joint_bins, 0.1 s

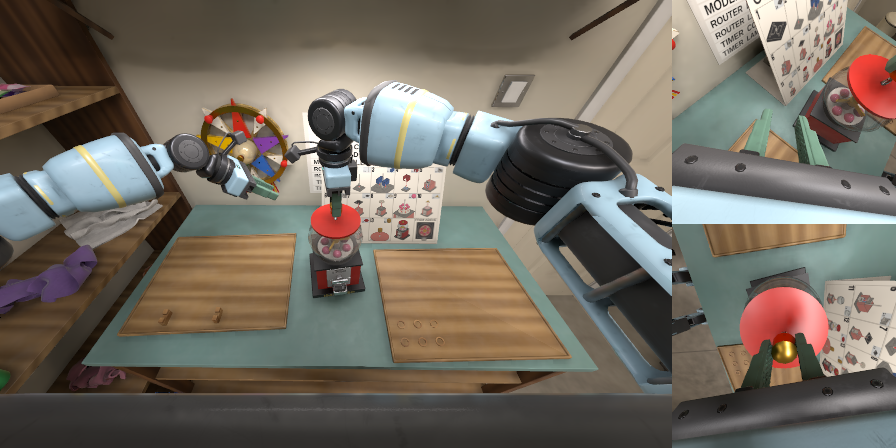R joints 111 4 -95 64 99 -90 -39, 536 2 282, 1 -1 -100, 99 14 1, 29. L joints 102 44 -95 80 115 -45 -35, 621 178 265, 36 -61 -70, -87 -50 -1, 30. Torso joints 498. Base. Head 0 44. Camera 122 0 626, 72 0 -70, 0 -100 0

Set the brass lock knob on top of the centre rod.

127 128 128 128 128 129 128 0 128 128 128 128 128 128 128 70 128 128 128 128 128 128
